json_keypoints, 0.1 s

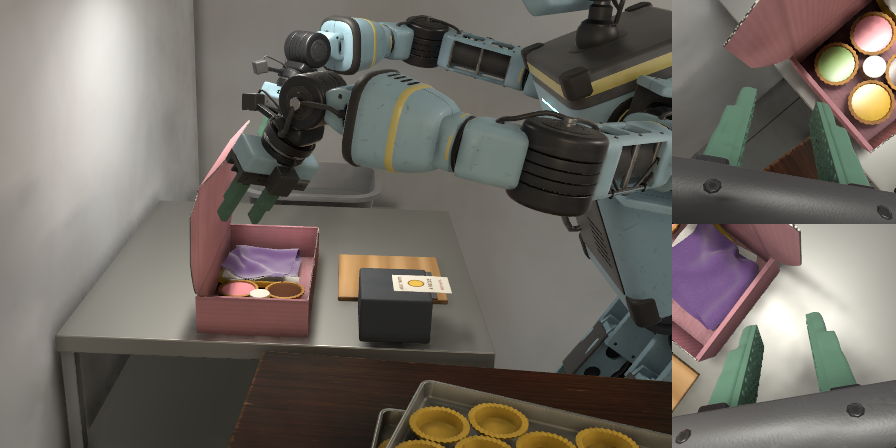R 673 -116 198, 34 35 -87, 76 -65 4, 33. L 661 326 219, 50 -24 -83, -75 -60 -27, 41. Base. Camera 509 1333 580, 2 -94 -35, -100 -3 3
{"right": {"points": [632.3, -158.0, 303.2, 652.8, -99.2, 197.2, 693.3, -133.8, 199.2]}, "left": {"points": [601.1, 354.7, 318.6, 638.0, 307.2, 210.4, 683.7, 344.0, 226.9]}, "base": [0.0, 0.0, 0.000]}

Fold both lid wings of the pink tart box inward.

{"right": {"points": [640.7, -153.4, 303.9, 662.0, -94.5, 198.1, 702.3, -129.4, 200.2]}, "left": {"points": [617.6, 366.3, 314.5, 649.0, 313.8, 206.8, 694.9, 352.2, 218.8]}, "base": [0.1, -0.2, 0.000]}
